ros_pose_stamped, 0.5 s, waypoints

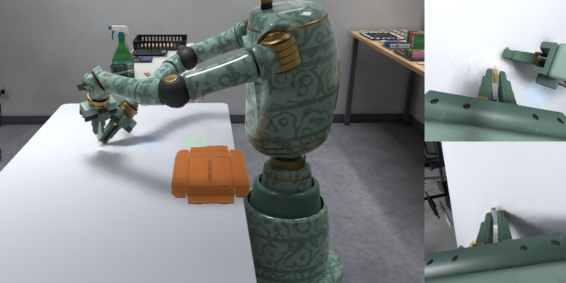R 665 -9 781, 64 31 -70, -54 -46 -70, 10. L 663 60 843, 16 -40 -90, -82 -56 10, 12. Base. Camera 307 1592 1405, -2 -93 -37, -100 2 0
right_pose: {position: {x: 0.6648, y: -0.0090, z: 0.7808}, orientation: {x: -0.822, y: 0.418, z: -0.234, w: 0.309}}
right_gripper: {position: 0.0096}
left_pose: {position: {x: 0.6632, y: 0.0604, z: 0.8433}, orientation: {x: 0.868, y: -0.446, z: 0.167, w: 0.142}}
left_gripper: {position: 0.0118}
base: {forward: 0.0000, left: 0.0000, turn_left: 0.000}

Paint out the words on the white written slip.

right_pose: {position: {x: 0.6474, y: -0.0157, z: 0.8060}, orientation: {x: -0.824, y: 0.414, z: -0.232, w: 0.310}}
right_gripper: {position: 0.0004}
left_pose: {position: {x: 0.6470, y: 0.0526, z: 0.8722}, orientation: {x: 0.869, y: -0.445, z: 0.163, w: 0.144}}
left_gripper: {position: 0.0003}
base: {forward: 0.0002, left: -0.0001, turn_left: 0.000}
